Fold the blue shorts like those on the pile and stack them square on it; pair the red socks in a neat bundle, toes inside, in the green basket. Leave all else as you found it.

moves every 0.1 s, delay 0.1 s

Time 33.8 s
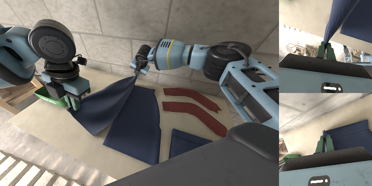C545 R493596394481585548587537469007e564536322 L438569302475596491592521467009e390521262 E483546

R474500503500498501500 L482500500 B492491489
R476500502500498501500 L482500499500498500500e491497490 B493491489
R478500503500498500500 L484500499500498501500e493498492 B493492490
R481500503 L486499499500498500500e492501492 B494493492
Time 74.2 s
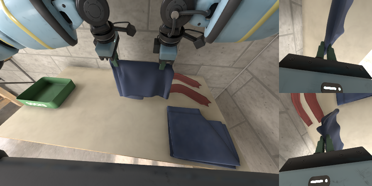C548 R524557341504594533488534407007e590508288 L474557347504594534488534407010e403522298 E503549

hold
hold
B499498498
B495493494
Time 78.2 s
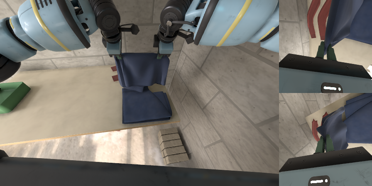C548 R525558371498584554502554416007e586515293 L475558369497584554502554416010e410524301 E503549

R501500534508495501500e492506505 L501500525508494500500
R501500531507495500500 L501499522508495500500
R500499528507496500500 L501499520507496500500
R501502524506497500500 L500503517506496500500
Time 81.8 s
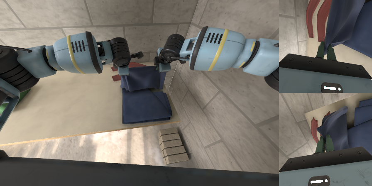C548 R528582374491579561511562422007e592527294 L478583367492579561510562422010e411535303 E503549

R503508482 L502509481
R503510482500501500500 L502510482
R503508483501501500500 L502507483
R503507484502500500500 L502506484501499500500
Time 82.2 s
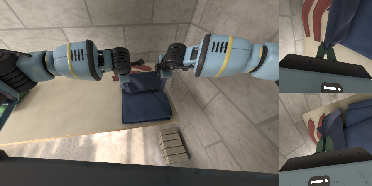C548 R529586366492578562510562422007e597527292 L479586359492579561510562422010e410537303 E503549

R503505486 L501505485502499500500
R503505487501500500500 L501505486502500501500
R502504488501500500500 L501504488
R502503490502500500500 L501503490
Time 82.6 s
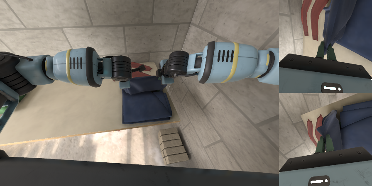C548 R529588360491577563510564423007e600528290 L480588354491577563510564424010e409538303 E503549

L500501494501500500500
R501500499
hold
hold
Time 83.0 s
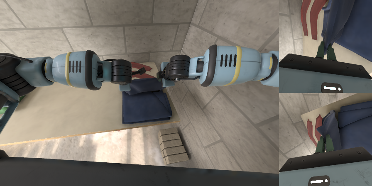C548 R530589358490576564510565424007e602529290 L480589351492576564510564424010e409539303 E503549

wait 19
R501501496 L500501496
R502502491501501499500 L501503491
R503504489 L501504488501500501500
R503505487502500500500 L502505487502500501500
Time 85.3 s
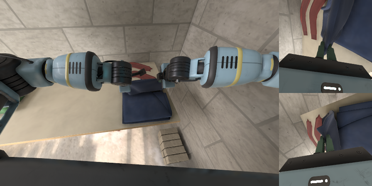C548 R530590356491576564510565425007e603529289 L480590349492576564510565424010e409540303 E503549

R503506486502500500500 L502506485e503501501
R503507484502500500500 L502508483502500500500e504501501
R503508483502500500500e507502496 L502508482
R504510482502501500500 L502509482501500501500
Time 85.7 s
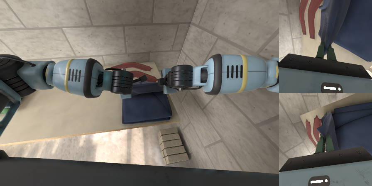C548 R531593349490574566510567426007e606531287 L481593342492574567510567426010e410540303 E503549

R504511482502501500500 L502511482502500501500
R504513482502500499500 L502513481
R504512482502500499500 L502513480501499501500
R504513481 L502514480501499501500
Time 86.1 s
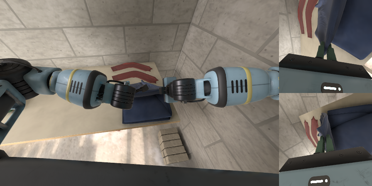C548 R532597342490573568510569428007e608534286 L482597335491573568510569428010e411543303 E503549

R504514482502501500500 L502514481502500501500
R503515483 L502515482
R503516485e501509500 L502516483501500500500
R503516486501500500500 L501515485
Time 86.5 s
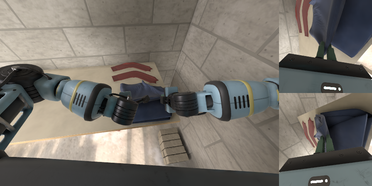C548 R533604333490571570509570429007e610540285 L483604326491571570510570430010e415550304 E503549

R503515487 L501515486501500501500
R503514488501500499500 L502515487
R503514490501501499500 L501515489e508508500
R502514491 L500513491
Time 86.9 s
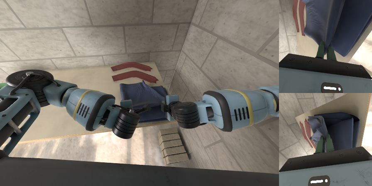C548 R534610327490570571509571431007e611544285 L484610320491570571509571431010e418554304 E503549

R502512493501500500500 L500512492500500500500
R502510494 L500511493
R502506496 L500506496
L500502498
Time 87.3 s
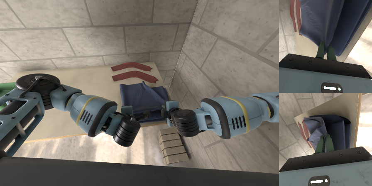C548 R534615324489569571509572431007e611548284 L485615318491570571510572431010e419557304 E503549

hold
hold
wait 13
R502501499499501499500 L500502498
R502503497498500499500 L500503496498499501500
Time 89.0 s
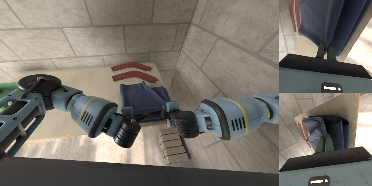C548 R534615324490569571509572431007e611548284 L485615317491570571510572431010e420557304 E503549

R503504495497500499500 L501504495496499500500
R503504495496500499500 L502504494496500500500
R503504495496500499500 L501503495497500500500
R503503496497501499500 L501503496497500500500
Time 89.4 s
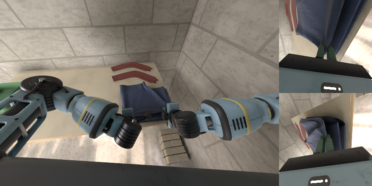C548 R535617322490573568510568428007e612548284 L486617315491573568510569428010e420558304 E503549

R503502497498501499500 L501502497
hold
hold
hold
R501500500500500499508 L499501500499500500510
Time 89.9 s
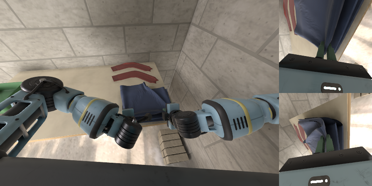C548 R535617321490574567510567427007e612548284 L486617314491574567510567427010e420559304 E503549

L499500500499500500505
L500499500
hold
hold
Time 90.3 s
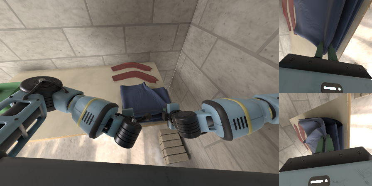C548 R536617321491574567510567427008e612547284 L486617314491574566510567426015e420559304 E503549

hold
R500499500500500500509 L500500500500500500509
R500498500 L500499499
R500498499500500500511 L500498499500500500513
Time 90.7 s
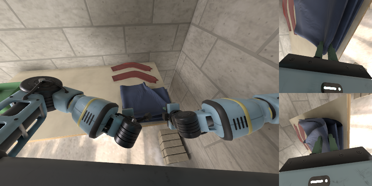C548 R536617321491574567510567427024e612547284 L486617314491574566510567426024e420559304 E503549

R500498499 L501497499
R500497499499500500511 L501498498499500500511
R500496498498500500500 L500497498499500500500
L500499497
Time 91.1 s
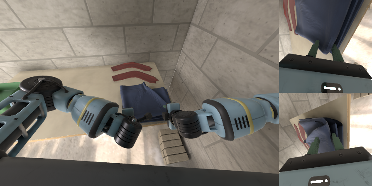C548 R536616321491575566510566426046e613546284 L486616314491575566510566426046e420558304 E503549

L500498499499500500500
hold
R500500500
hold
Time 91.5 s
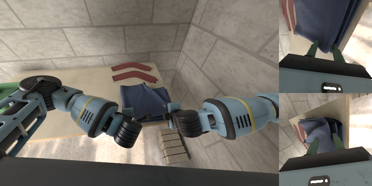C548 R536615320491575565510566425046e613546284 L486615313491576565510565425046e420558304 E503549

R501498497499500500504 L500498497500500500505
R501494492498500499500e502492500 L501495492499500500500
R501490488497500499508e501489500 L502490489497500500507e504490503
R501487488496500499500e502487499 L502487488495500499500e504480504
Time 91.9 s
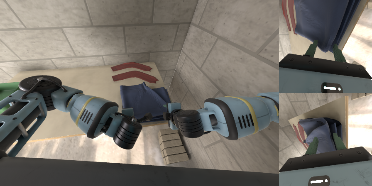C548 R536614318491577564511564424055e613543283 L486614311491576564510565424055e421556305 E503549

R502483489493500499504e503482498 L502483489492500499504e500478503
R502479491488500498500 L501479491489500499500e494482501
R501477492486500498500 L500477493486500498500e488485499
R500478495486500498500 L499479495486500498500
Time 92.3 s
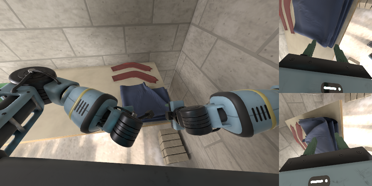C548 R537605314493584553512554416059e614534282 L487605307493584553511554416060e418548305 E503549

R500480497486500498500 L496480498487500498500
R500482500487500499500 L491481501488500498500
R499484502489500499500 L486484504489500498500
R499486504490500499500 L482486506490500499500
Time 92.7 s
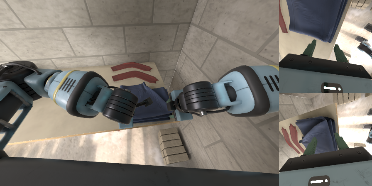C548 R537597313495593536513536408059e613527281 L484597306495593536513536408060e410544303 E503549

R499488505491500499500 L479488508491500499500
R499490507492500499500 L477490510493500499500
R498493508494500499500e493492503 L478493510495500499500
R498495508496500499500 L480495510496500500500
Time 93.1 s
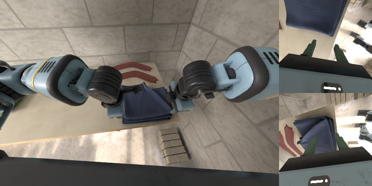C548 R536592316496597524513524404059e611524283 L475592310497597524513524404060e398542298 E503549

R499497505497500500500 L486497507497500500500
R500499502 L494499503
R501500501500500500500 L499500501
hold
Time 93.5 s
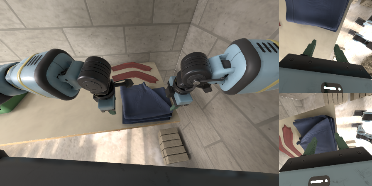C548 R536591318497598520513521403059e610523283 L470591312497598520513521403060e394542296 E503549

R500500500
B503500501
B511501503
B522502506
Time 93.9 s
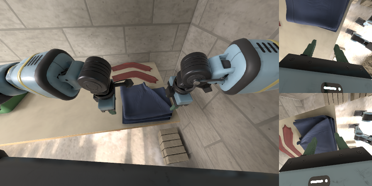C548 R536591318497598521513521403059e610523284 L470591313497598521513521403060e395542297 E503549

B534504509
B544505512
B553506514
B558506516
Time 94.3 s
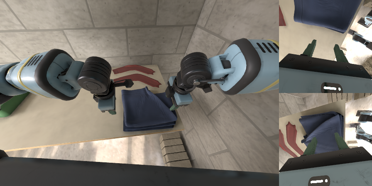C548 R536591318497598521513521403059e609523287 L470591313497598521513521403060e394542299 E503549

B563506517
B565507518
B565507518
B562507517
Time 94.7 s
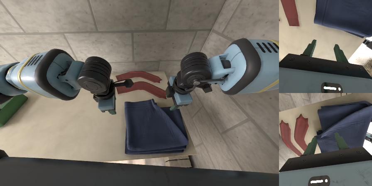C548 R536591318497598521513521403059e609523287 L470591312497598521513521403060e394542299 E503549

B558506516
B551506514
B543505512
B533503509
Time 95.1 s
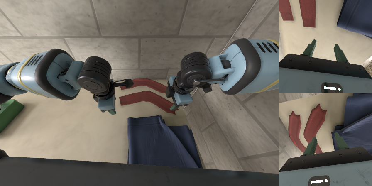C548 R536591318497598520513521403059e609523285 L470591312497598520513521403060e394542297 E503549

B522502506
B510501503
hold
hold
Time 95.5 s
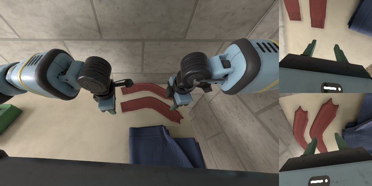C548 R536591318497598520513521403059e610523282 L470591312497598520513521403060e395542296 E503549

hold
hold
hold
hold
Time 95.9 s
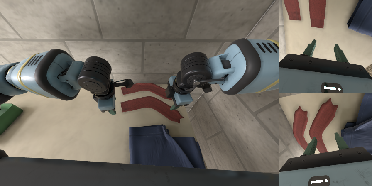C548 R536591318497598521513521403059e610523283 L470591312497598521513521403060e395542296 E503549

hold
R501500502500499500500 L499500504500496499500
R502500505499497500500 L499500508499493499500
R503501507498496500500 L499501510499491499500
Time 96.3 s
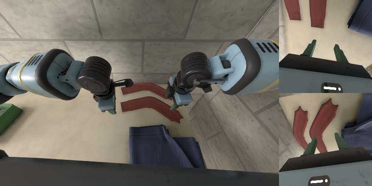C548 R536591318497598521514521403059e610524283 L470591314497598520517521404060e395542296 E503549

R503501507498496500500 L499501511499490498500
R503501507499495500500 L498501512499489498500
R503502508499495499500 L498501513499488498497
R504503509498495499500 L498502515499487498500
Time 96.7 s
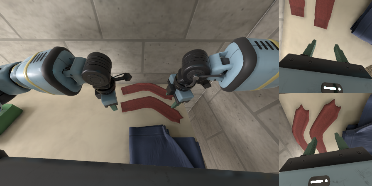C548 R538591321496598518520519404059e610524283 L469591318497598518530519406060e395543296 E503549

R504503510498494500497 L498503516499486497500
R504503511498494500500 L499504517499485497500
R504504512498493499500 L499504518500484497500
R505504512498493499500 L499504519500483497500
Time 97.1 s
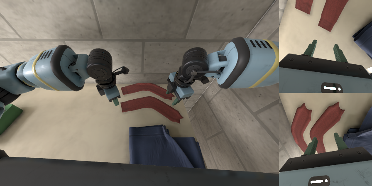C548 R540593326495599515529516406056e610526284 L468593326497599516552515416057e396545297 E503549

R505505513498493499500 L499505520499483497500
R505506514498493499500 L499506520499483497497
R505506514498492499497 L500506520500483497500e506501503
R505506514498492500500 L500506521500482497500
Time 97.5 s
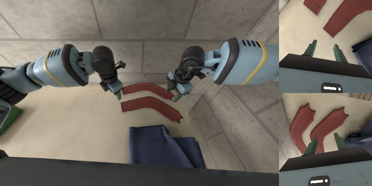C548 R542595332496599511540512409056e608529285 L468595334497599514573511432054e398547298 E503549

R505507515498492500500 L500506522500482497500
R505507516499492499500 L501507522500482497500
R505507516499492499500 L502508522500482497500
R505508515498492499500e491502506 L502509522500482497497
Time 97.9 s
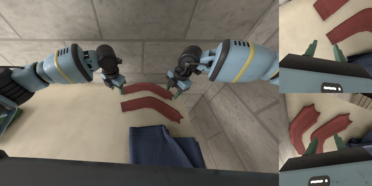C548 R544598339495600508551509415053e606531287 L468598344498599513589508455054e402549300 E503549

R505509515498492499497 L502509522501483497500
R505510516499492499500 L502510522501483497500
R505512516499492499497 L502511522502483498500
R505513516499492499500 L502512522502483499500
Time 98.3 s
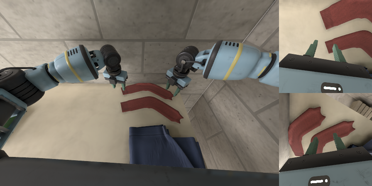C548 R546602345496600505560506420050e603533290 L469602352499599513597504477051e406551301 E503549

R505513515499492499500 L502513521502484499500
R504513514499493499500 L501513520503485499497
R504512514499493499500 L501512519503486499500e512502503
R504512513499493499497 L502512518503486499500
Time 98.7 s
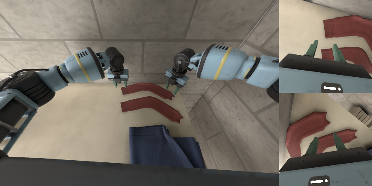C548 R549608352498600502570503429049e597538293 L470608362497599516600503504048e414553303 E503549

R504512513499494499500 L502512517503487499500
R503512512499495499500 L501512516502489499500
R503511511499495499500 L501510515502490499500
R503509510500495499500 L502508513502490499500
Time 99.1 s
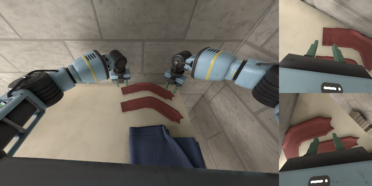C548 R550613357499600500576501435046e592542295 L470613370495598518597501523048e420556305 E503549

R503508508500496499500 L501508511502492500500
R502505504 L501505506502496500500
R500502501500499500500 L500502502
hold
